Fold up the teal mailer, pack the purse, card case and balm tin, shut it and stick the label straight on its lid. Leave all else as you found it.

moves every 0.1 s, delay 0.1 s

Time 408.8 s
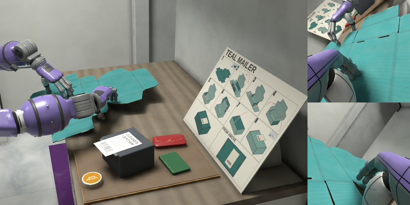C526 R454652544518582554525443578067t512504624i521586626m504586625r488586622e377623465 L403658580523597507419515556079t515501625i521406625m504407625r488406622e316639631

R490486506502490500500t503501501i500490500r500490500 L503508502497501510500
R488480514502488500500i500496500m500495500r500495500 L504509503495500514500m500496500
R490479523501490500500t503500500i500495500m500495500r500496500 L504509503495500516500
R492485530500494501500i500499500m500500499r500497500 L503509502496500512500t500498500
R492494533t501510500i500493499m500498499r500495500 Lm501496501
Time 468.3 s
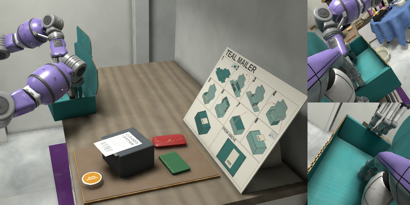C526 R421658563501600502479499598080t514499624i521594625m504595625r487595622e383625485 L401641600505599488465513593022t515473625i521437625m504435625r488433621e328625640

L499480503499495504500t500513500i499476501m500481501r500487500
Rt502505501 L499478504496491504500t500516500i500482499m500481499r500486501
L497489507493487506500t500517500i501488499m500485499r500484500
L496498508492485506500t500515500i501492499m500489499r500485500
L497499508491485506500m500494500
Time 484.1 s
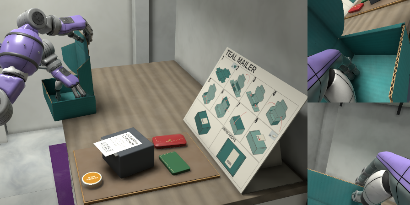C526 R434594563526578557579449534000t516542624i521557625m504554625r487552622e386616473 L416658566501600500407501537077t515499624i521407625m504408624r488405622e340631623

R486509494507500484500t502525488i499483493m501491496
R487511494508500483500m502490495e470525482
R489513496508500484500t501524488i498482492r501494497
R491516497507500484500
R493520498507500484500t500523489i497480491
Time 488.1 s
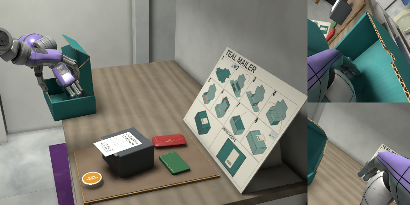C526 R425610500522595520585471545082t515498625i521596626m504595626r488596622e347569421 L420655571526594520442499582079t515500624i521407625m504406625r488405622e341623631

R499513476489507506500 L503501505507515494500
R499507488495504503500 L504501505507515494500
R499501498 L503500504508514494500
L503500504508514494500
L505501505508514494500
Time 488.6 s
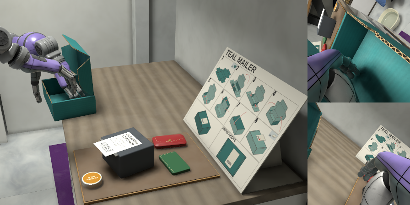C526 R424614492516598507590483540082t515498625i521596626m504595626r488596622e345566421 L422655574544587524466491594079t515500624i521407625m504406625r488405622e341620634

L506502506508513494500
L511502507505511496500
L517503509502505498500
L524503510
L528502511
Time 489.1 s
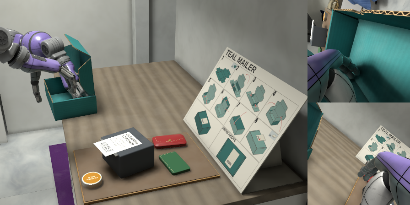C526 R424614492516598507590483540082t515498625i521596626m504595626r488596622e346566421 L428656577554581523482485597079t515500624i521406625m504406625r488405622e343617635

L530502511
L530502512i501499500r499500500
L530501512
L530501513501500500500
L530502512
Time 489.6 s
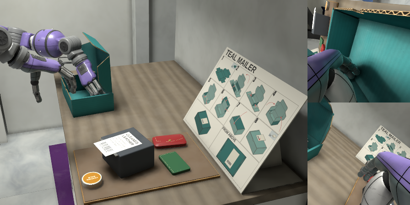C526 R424614492516598507590483540082t515498625i521596626m504595626r488596622e346566421 L445656583554581522483485597079t515500624i520406625m504406625r488405622e351613629

L529502511i502500501
L525502510r499501500
L521502509501500500500
L519502508
L518502507r499502500
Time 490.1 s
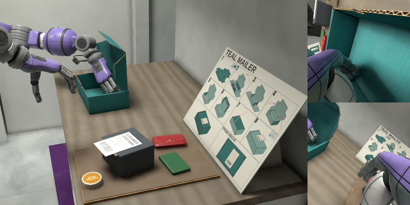C526 R424614492516598507590483540082t515498625i521596626m504595626r488596622e346566421 L459656588554581522483485597079t516500624i520406626m504406625r488405621e360608618

L507493503
L489477495i502500499e493495521
L476463490500500500500
L469459490499499501500i499500500r501499500
L468463495496498503500i499500500
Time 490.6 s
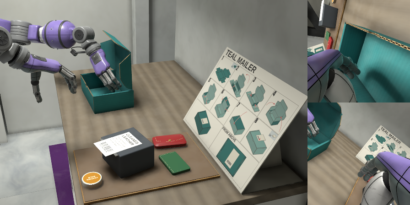C526 R424614492516598507590483540082t515498625i521596626m504595626r488596622e346566421 L455644587554581522483485597079t515500624i522406625m504406625r487406621e360604622

L468472507490495505500
L469482518486492507500
L471489524485492508500
L473490524484492508500
L473491524484491509500
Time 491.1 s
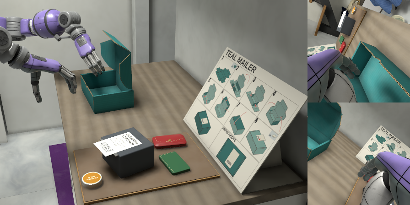C526 R424614492516598507590483540082t515498625i521596626m504595626r488596622e346566421 L438633594543590510472502596079t515500624i521406625m504406625r488405621e349604638

L471492525485491509500e471501523
L466492527486490508500e465499526
L462492528489490507500
L457493528492490506500
L455493528494490505500
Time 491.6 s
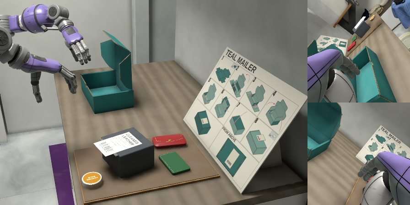C526 R425614492516598507590483540082t515498625i521596626m504595626r488596622e346566421 L422629606531595495456519588079t515500624i521406625m504406625r488405621e331605651

L455494528496491505500
L454494528496491505500
L454494528495491505500
L455494528495491505500
L454494529496490506500
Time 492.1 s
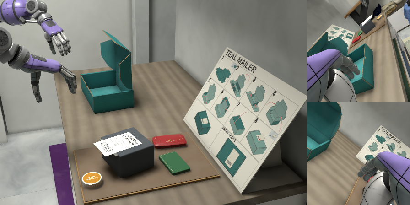C526 R424614492516598507590483540082t515498625i521596626m504595626r488596622e346566421 L397625622524597491439522576079t515500624i521406625m504406625r488405621e303598663

L454494528496490506500
L455494528495491505500
L462494524496492504500
L481497512
hold
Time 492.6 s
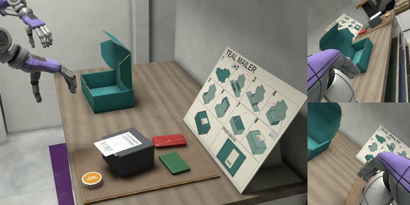C526 R424614492516598507590483540082t515498625i521596626m504595626r488596622e346566421 L373622637517598487424521562079t515500624i521406625m504406625r488405621e276571663

hold
hold
hold
hold
R499500500 L499500500
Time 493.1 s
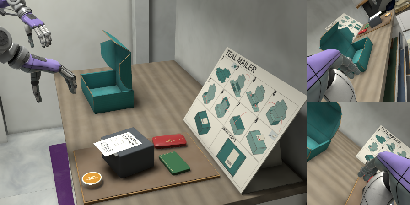C526 R424614492516598507590483540082t515498625i521596626m504595626r488596622e346566421 L372622638516598487424521561079t515500624i521406625m504406625r488405621e275570663

L498499500
hold
hold
hold
B502499502
B511495509
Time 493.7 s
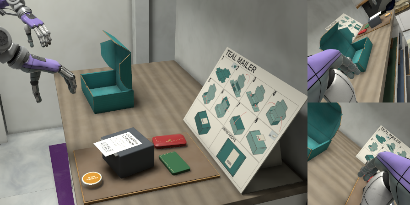C526 R424614492516598507590483540082t515498625i521596626m504595626r488596622e345565421 L371621638516598487424521561079t515500624i521406625m504406625r488405621e274569663

B525490520
B538486530
B547482536
B553480540
B551481540
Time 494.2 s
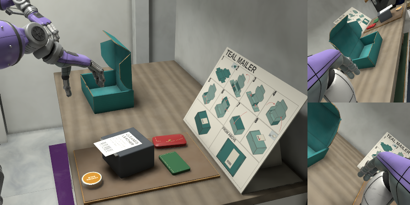C526 R448614504515598509585483549082t515498625i521596626m504595626r488596622e371565425 L380621644518598489418521553079t515500624i521406625m504406625r488405621e280569660

R500500500 L500501500 B546483537
B535487528
B521492517
hold
hold
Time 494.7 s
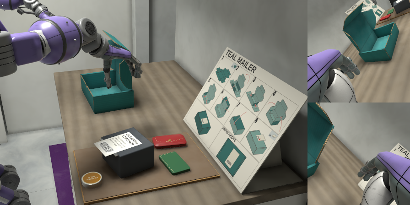C526 R472614520514599510580483558082t515498625i521596626m504595626r488596622e408566435 L390622652518598491413521544079t515500624i521406625m504406625r488405621e289569657

hold
hold
hold
hold
hold
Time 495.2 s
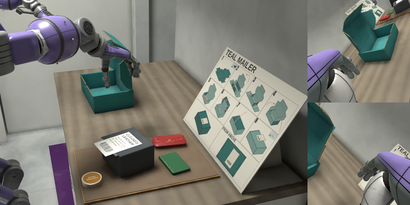C526 R470614520514598510580483558082t515498625i521596626m504595626r488596622e407565435 L389622652518598491413521545079t515500624i521406625m504406625r488405621e289569657

R500500499500501500500
R505502497500508501500
R509504495500515501500
R511504494501518501500
R511504493501518501500
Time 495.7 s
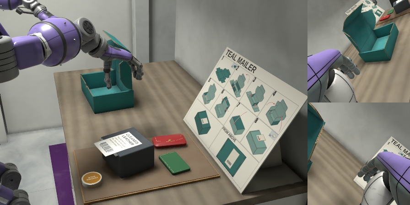C526 R473615518514599509588483545082t515498625i521596626m504595626r488596622e409569435 L389622652519598491413521545079t515500624i521406625m504406625r488405621e289569657

R510504493501518501500
R510504493500518501500
R511505493500518502500
R511505493500518502500
R511504493500518501500
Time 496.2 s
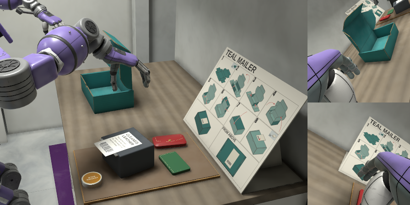C526 R479617514514599506598486512082t515498625i521596626m504595626r488596622e416584439 L389622652519598491413521545079t515500624i521406625m504406625r488405621e289569657

R511504494500518501500
R511504494500518501500
R511505494500518501500
R510504493500518501500
R510504493500518502500
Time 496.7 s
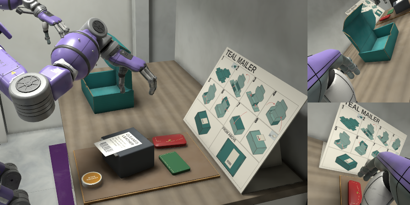C526 R485620510512599502597488477082t515498625i521596626m504595626r488596622e423597448 L389622652518598491413521545079t515500624i521406625m504406625r488405621e289569657

R511504493500518502500
R511505494500517501500
R510505494500517501500
R511504493500518501500
R511504493500518501500e510498514
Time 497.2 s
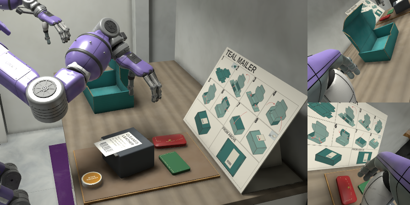C526 R490622506510600500586491449082t515498625i521596626m504595626r488596622e429604458 L389622652518598491413521545079t515500624i521406625m504406625r488405621e289569657

R511504494500518501500e511484507
R511504493501518501500e512474504
R511504492501518501500e511473504
R511504492501518501500e510475506
R511504493501518502500e510477509
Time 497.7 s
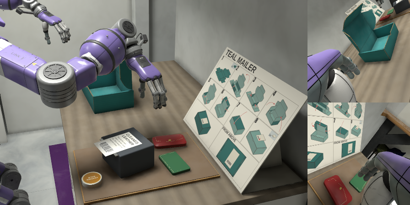C526 R496624502507600498560494421082t515498625i521596626m504595626r488596622e435595463 L389622652519598491413521545079t515500624i521406625m504406625r488405621e289569657

R511504493501518502500e510481512
R511504493500518501500e509484513
R511504493500518501500e509487515
R511504494501518501500e508489516
R511504493501518501500e508490517
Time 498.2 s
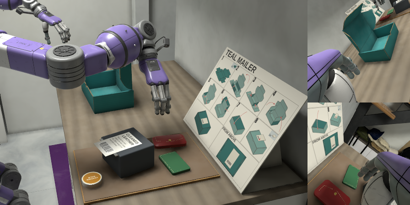C526 R502627498503600497529497404082t515498625i521596626m504595626r488596622e440585469 L389622652518598491413521545079t515500624i521406625m504406625r488405621e289569657

R511505493501517501500e507495518
R509513494500515501500e506502518
R508520495500513501500
R505514497500507501500
R501504499500502500500
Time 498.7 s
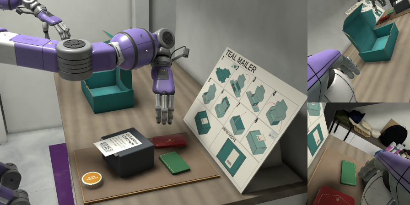C526 R507632495500600498502498400082t515498625i521596626m504595626r488596622e444584479 L389622652518598491413521545079t515500624i521406625m504406625r488405621e289569657

hold
hold
R505516501500496500500
R510532502500492500500
R510536502500491500500
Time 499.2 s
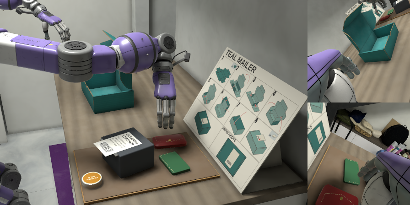C526 R508636494500600498503498400082t515498625i521596626m504595626r488596622e444586480 L389622652519598491413521545079t515500624i521406625m504406625r488405621e289569657

R509533502500492499500
R505527501
R501522500500498500500
R500518500
R500516500
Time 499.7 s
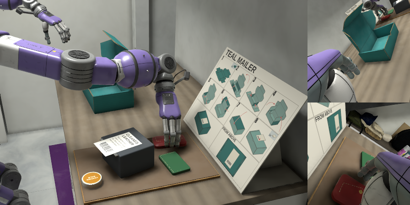C526 R512654495500600498514498401082t515498625i521596626m504595626r488596622e444593483 L389622652519598491413521545079t515500624i521406625m504406625r488405621e289569657

R500510500
hold
Rt500503500m501499500
Rt500508501i500497500m500497500
Rt501514501i500494501m500496500r500495500
R500502500t501518501i500492501m500494500
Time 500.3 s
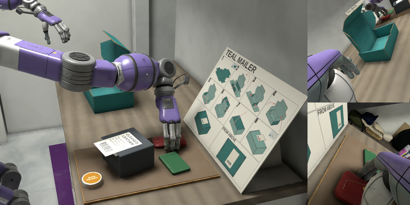C526 R512657495500600498514498401080t515500625i521594626m504596625r488595622e444595484 L389622652519598491413521545079t515500624i521406625m504406625r488405621e289569657

R500501500t501517500m501493500
Ri500494500r500498500
hold
hold
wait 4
R501498497e501495499
